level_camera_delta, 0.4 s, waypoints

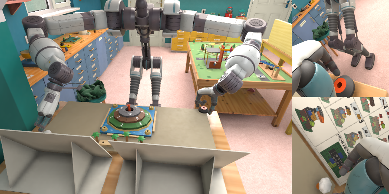R -466 556 668, -44 90 -4, 2 -4 -100, 27, tips 22 25 153, 22 91 154, 9 54 92. L 329 613 884, -1 100 2, 63 3 -78, 40, tips 21 -16 153, 21 -99 154, 9 -54 92. Base. Camera 648, 0 52 85, 100 0 0

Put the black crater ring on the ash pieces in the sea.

R500500500500500500501t500500500m500500500 L501506500500500500491t500494500i500506500m500500500 B500500500
